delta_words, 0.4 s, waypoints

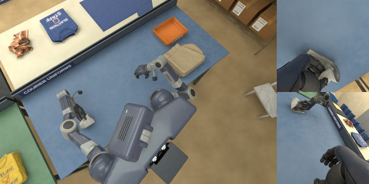R 14 1043 488, 0 100 0, -100 0 8, 44, tips 15 17 124, 21 76 125, 4 76 125, -13 77 122, -28 79 109. L -419 1149 193, 58 20 -79, 12 -98 -16, 4, tips 16 -41 123, 21 -60 125, 4 -60 125, -13 -56 121, -27 -58 109. Base. Camera 2016, -1 94 33, 100 1 0

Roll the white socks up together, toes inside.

R right 0 open 1t500500500i500500500m500500500r500500500l500500500 L left 14 down 10 away 12 tipaway 2 ccw 3 tipleft 1 close 4t501484493i499511496m500504498r500499500l500500500 B500500500
